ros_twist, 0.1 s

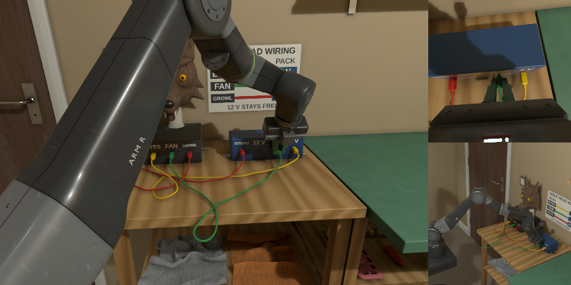R 666 -423 44, 51 0 -86, -1 -100 0, 12. Camera -74 -206 347, 94 -3 -34, -4 -100 -3

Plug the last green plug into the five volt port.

twist: {linear: {x: 0.028, y: 0.000, z: 0.001}, angular: {x: 0.00, y: 0.00, z: 0.00}}
gripper: {position: 0.000}
